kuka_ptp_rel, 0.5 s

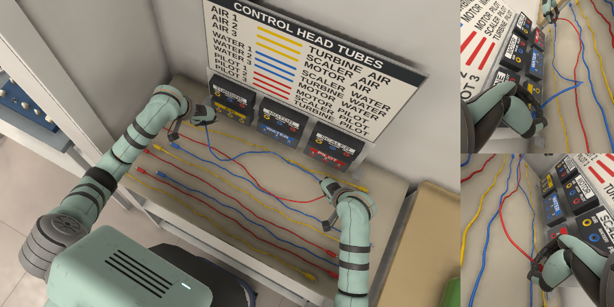R joints 26 31 -14 97 71 -89 -3, 506 -216 61, 11 -12 -99, 64 77 -3, 0, tips 15 32 90, 16 44 92, 6 38 53. L joints 32 25 -8 101 76 -107 8, 515 196 130, 10 13 -99, -65 76 3, 0, tips 15 -32 90, 16 -44 92, 5 -38 53. Torso joints 334. Base. Camera 99 -122 1130, 34 19 -92, 47 -88 -1

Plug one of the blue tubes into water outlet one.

R: PTP_REL {A1 5.59, A2 1.04, A3 -0.68, A4 -11.34, A5 16.72, A6 -2.90, A7 -21.29}
R: GRIP(0.2)
L: PTP_REL {A1 5.88, A2 -7.65, A3 -6.17, A4 -10.20, A5 5.46, A6 1.69, A7 -15.39}
